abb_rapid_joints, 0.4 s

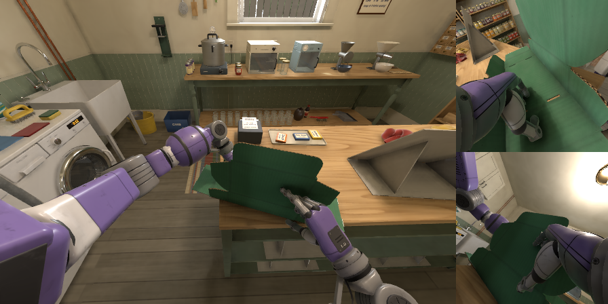R joints -1 22 -6 126 103 -31 -79, 381 -50 996, 58 65 -49, 32 37 87, 60, tips 15 -5 124, 15 97 125, 6 44 75, -10 40 66. L joints 69 29 -50 66 90 -85 -60, 490 125 880, -24 0 -97, -5 100 2, 30, tips 16 -16 107, 16 -78 107, 6 -44 74, -10 -40 66. Torso joints 482. Base. Head 20 42. Camera 137 28 1379, 69 26 -67, 35 -94 0
T_ROB_R: MoveAbsJ [-1.1,21.7,-6.2,126.4,102.9,-30.6,-79.5], vmax, fine, tool0;
T_ROB_R: g_MoveTo 60.4;
T_ROB_R: Set_thumb [14.7,-4.7,124.4];
T_ROB_R: Set_index [15.2,97.3,125.2];
T_ROB_R: Set_middle [6.1,44.0,74.7];
T_ROB_R: Set_ring [-10.1,40.4,66.3];
T_ROB_L: MoveAbsJ [69.3,29.5,-49.8,66.0,90.0,-84.6,-60.2], vmax, fine, tool0;
T_ROB_L: g_MoveTo 29.5;
T_ROB_L: Set_thumb [15.8,-16.1,106.9];
T_ROB_L: Set_index [15.9,-77.7,107.5];
T_ROB_L: Set_middle [6.1,-43.5,74.5];
T_ROB_L: Set_ring [-9.8,-40.2,66.3];
Set_torso [481.7];
Set_base [0.0,0.0,0.0];
Set_head [20.4,42.3];

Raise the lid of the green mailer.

T_ROB_R: MoveAbsJ [-19.9,12.1,9.6,125.8,124.8,-50.8,-104.3], vmax, fine, tool0;
T_ROB_R: g_MoveTo 60.7;
T_ROB_R: Set_thumb [14.8,-4.8,124.4];
T_ROB_R: Set_index [14.8,97.8,125.2];
T_ROB_R: Set_middle [6.4,43.6,74.3];
T_ROB_R: Set_ring [-10.1,40.3,66.7];
T_ROB_L: MoveAbsJ [68.7,29.2,-49.9,64.9,90.0,-84.2,-61.3], vmax, fine, tool0;
T_ROB_L: g_MoveTo 33.4;
T_ROB_L: Set_thumb [14.8,-12.5,106.9];
T_ROB_L: Set_index [14.9,-80.4,108.7];
T_ROB_L: Set_middle [6.2,-43.5,74.8];
T_ROB_L: Set_ring [-9.8,-40.2,66.7];
Set_base [-0.1,0.2,0.0];
Set_head [20.5,42.2];
